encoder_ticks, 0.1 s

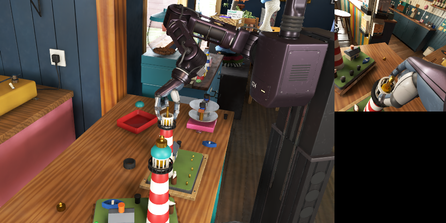R joints 108 23 -108 122 55 -63 119, 458 64 236, 0 35 -94, 100 1 0, 21, tips 13 16 105, 13 60 105, 5 37 53, -8 36 48, -18 35 42. Torso joints 741. Base. Camera 668 855 652, -23 -87 -44, -97 23 5
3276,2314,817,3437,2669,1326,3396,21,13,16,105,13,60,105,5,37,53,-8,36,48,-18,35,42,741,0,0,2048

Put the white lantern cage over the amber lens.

3276,2314,817,3437,2669,1326,3396,20,12,15,105,13,61,105,5,37,53,-8,36,47,-18,35,43,741,0,0,2048
